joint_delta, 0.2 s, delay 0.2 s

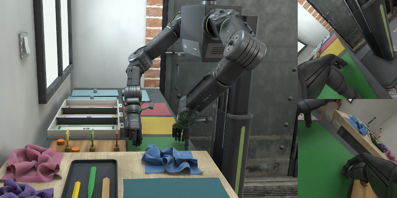R joints 53 -4 -95 65 61 -35 -7, 409 200 21, 0 2 -100, 17 98 2, 0, tips 13 45 103, 22 40 103, 4 39 100, -9 35 51, -18 34 46. L joints 62 73 -124 118 101 -22 -83, 223 232 21, 0 -2 -100, 18 98 -2, 81, tips 12 10 103, 18 -85 106, 3 -89 106, -11 -88 102, -23 -84 88. Torso joints 822. Base. Camera 681 1340 501, -26 -93 -25, -97 26 3

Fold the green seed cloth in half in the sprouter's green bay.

R500500500500500500500570t497446500i501546501m498544504r497529550l500509538 Lt500501500i500496498m500499500r500497500l499496498 B500500500
